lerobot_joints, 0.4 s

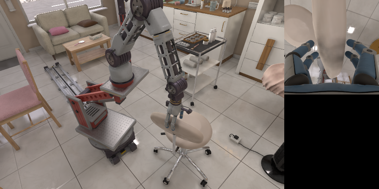R joints 17 36 121 0 23 77, 717 -138 855, 1 0 -100, -7 -100 0, 84, tips 18 -53 146, 18 47 146, -18 47 146, -18 -47 146. Torso joints 437. Base. Camera 925 -761 1594, -42 65 -63, 86 50 -7
{"j1.pos": 17.0, "j2.pos": 36.1, "j3.pos": 120.7, "j4.pos": -0.3, "j5.pos": 22.8, "j6.pos": 77.3, "grip.pos": 67, "thumb_x.pos": 18.4, "thumb_y.pos": -53.1, "thumb_z.pos": 146.5, "index_x.pos": 18.4, "index_y.pos": 47.3, "index_z.pos": 146.3, "middle_x.pos": -18.4, "middle_y.pos": 47.2, "middle_z.pos": 146.3, "ring_x.pos": -18.4, "ring_y.pos": -47.3, "ring_z.pos": 146.3, "t1.pos": 437.4, "forward.pos": 0.0, "left.pos": 0.0, "turn_left.pos": 0.0}

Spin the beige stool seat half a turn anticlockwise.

{"j1.pos": 17.0, "j2.pos": 36.0, "j3.pos": 120.8, "j4.pos": -0.2, "j5.pos": 22.7, "j6.pos": 77.2, "grip.pos": 55, "thumb_x.pos": 18.4, "thumb_y.pos": -45.0, "thumb_z.pos": 146.2, "index_x.pos": 18.4, "index_y.pos": 38.8, "index_z.pos": 146.3, "middle_x.pos": -18.4, "middle_y.pos": 38.8, "middle_z.pos": 146.3, "ring_x.pos": -18.4, "ring_y.pos": -38.9, "ring_z.pos": 146.3, "t1.pos": 437.5, "forward.pos": 0.0, "left.pos": 0.0, "turn_left.pos": 0.0}
